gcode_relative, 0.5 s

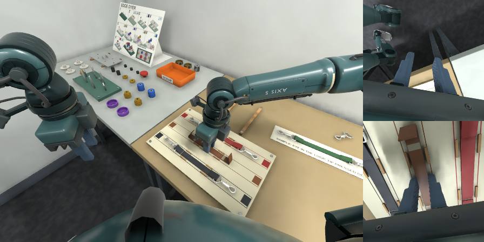R 388 -151 24, 0 0 -100, 63 -77 0, 18. L 352 165 141, 0 0 -100, 100 2 0, 32. Base. Camera 109 -13 445, 69 -12 -71, -16 -99 0

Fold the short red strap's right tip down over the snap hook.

T1 G91 G1 X0.1 Y0.0 Z-0.8 A-0.1 B0.1 C0.0 S31.9
